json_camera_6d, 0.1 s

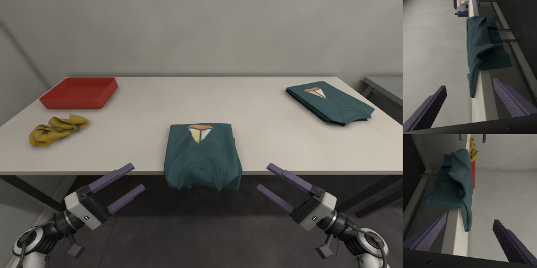R 211 147 519, -72 -47 51, 7 -78 -62, 101. L -217 147 521, 73 -47 51, 7 78 62, 102. Base. Head 0 45. Camera 1305, 0 -71 -71
{"right": {"position": [0.211, 0.147, 0.519], "rotation": [-0.691, 0.410, -0.596, 0.069, -0.783, -0.618], "gripper": 0.101}, "left": {"position": [-0.217, 0.147, 0.521], "rotation": [0.684, 0.413, -0.601, 0.071, 0.783, 0.618], "gripper": 0.102}, "base": [0.000, 0.000, 0.000], "head": [0.001, 0.786]}

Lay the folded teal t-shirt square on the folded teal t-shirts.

{"right": {"position": [0.210, 0.152, 0.522], "rotation": [-0.682, 0.416, -0.601, 0.064, -0.786, -0.616], "gripper": 0.101}, "left": {"position": [-0.215, 0.151, 0.523], "rotation": [0.679, 0.420, -0.602, 0.063, 0.783, 0.618], "gripper": 0.102}, "base": [0.000, 0.000, 0.000], "head": [0.000, 0.786]}
